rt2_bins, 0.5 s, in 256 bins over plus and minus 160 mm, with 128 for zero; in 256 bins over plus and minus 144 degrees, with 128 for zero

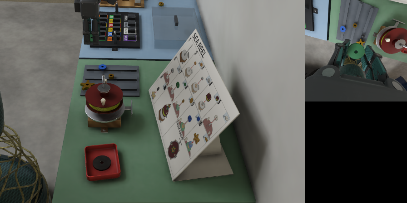R 497 234 220, 0 0 -100, 29 -96 0, 44. Camera 926 -758 881, -15 73 -67, 97 25 6

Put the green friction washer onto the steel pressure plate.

0 178 49 135 128 128 128 172
